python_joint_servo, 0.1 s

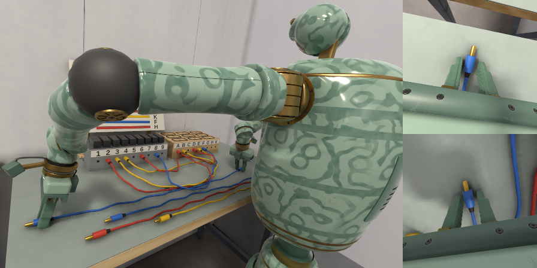R joints 83 33 -109 116 -148 105 -43, 368 -172 14, 5 -25 -97, -99 -16 -1, 27. L joints 88 82 -114 86 93 -71 120, 378 609 14, 2 26 -97, 100 -4 1, 27. Torso joints 365. Base. Camera -158 632 378, 71 -67 -23, -65 -74 15
right.servo_j([1.450, 0.578, -1.907, 2.029, -2.589, 1.831, -0.750])
right.gripper.move(0.027)
left.servo_j([1.544, 1.427, -1.988, 1.507, 1.629, -1.232, 2.102])
left.gripper.move(0.027)
torso.move(0.365)
base.move(0.000, 0.000, 0.000)

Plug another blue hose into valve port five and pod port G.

right.servo_j([1.448, 0.574, -1.906, 2.020, -2.588, 1.828, -0.753])
right.gripper.move(0.000)
left.servo_j([1.540, 1.422, -1.990, 1.500, 1.630, -1.226, 2.098])
left.gripper.move(0.000)
